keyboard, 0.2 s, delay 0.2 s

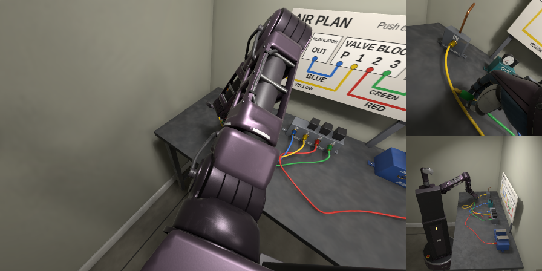R 121 483 521, -10 99 11, 74 0 68, 9, tips 12 29 104, 20 51 106, 5 48 105, -8 35 48, -18 34 44. Base. Head -71 48. Camera 533, 0 74 67, 100 0 0

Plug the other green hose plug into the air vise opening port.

> r5 x9
